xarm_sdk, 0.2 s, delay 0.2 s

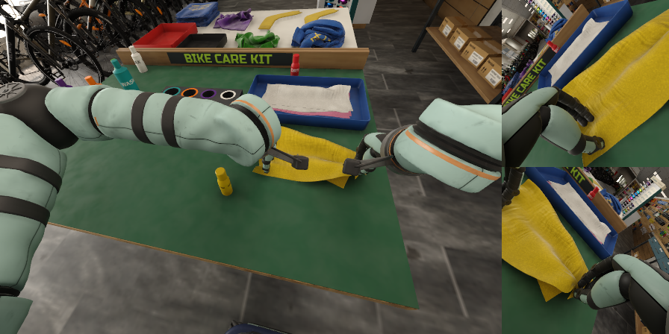R 532 -116 38, 0 0 -100, 100 -1 0, 0, tips 15 38 103, 18 53 104, 4 42 106. L 550 70 13, 0 0 -100, -100 0 0, 26, tips 12 -17 105, 17 -53 106, 3 -56 106. Base. Camera 271 20 359, 58 20 -79, 21 -97 -9
right.set_servo_cartesian([532.2, -116.2, 37.6, 179.8, 0.0, 89.7])
right.set_gripper_position(0)
right.move_thumb(15.0, 38.5, 103.1)
right.move_index(17.6, 52.6, 104.4)
right.move_middle(4.3, 41.8, 105.5)
left.set_servo_cartesian([549.5, 70.1, 13.1, -180.0, 0.0, -90.0])
left.set_gripper_position(269)
left.move_thumb(12.1, -16.6, 105.2)
left.move_index(17.3, -53.2, 105.6)
left.move_middle(3.3, -56.1, 105.8)
base.move(0.0, 0.0, 0.0)

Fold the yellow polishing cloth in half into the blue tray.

right.set_servo_cartesian([532.4, -116.0, 37.6, 179.8, 0.0, 89.7])
right.move_thumb(14.8, 52.1, 96.9)
right.move_index(17.2, 44.3, 101.6)
right.move_middle(4.3, 35.3, 101.9)
left.set_servo_cartesian([549.4, 70.1, 10.0, -180.0, 0.0, -89.9])
left.set_gripper_position(192)
left.move_thumb(13.1, -18.8, 105.0)
left.move_index(17.3, -44.1, 105.1)
left.move_middle(3.3, -54.7, 104.9)
base.move(-0.1, 0.0, 0.0)
